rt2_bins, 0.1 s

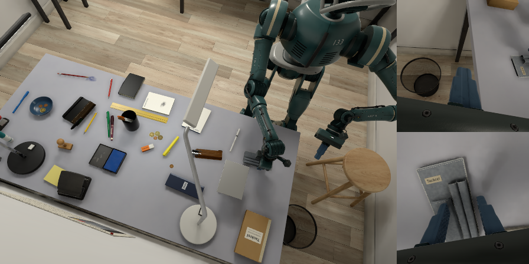R 576 -49 27, -2 1 -100, 100 6 -1, 42. L 484 181 98, 78 -15 -61, -19 -98 -1, 0. Base. Camera 1014 -276 1111, -41 -9 -91, -32 95 5

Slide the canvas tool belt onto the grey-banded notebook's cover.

0 128 128 125 128 128 128 157 128 128 128 128 128 128 255 128 128 128
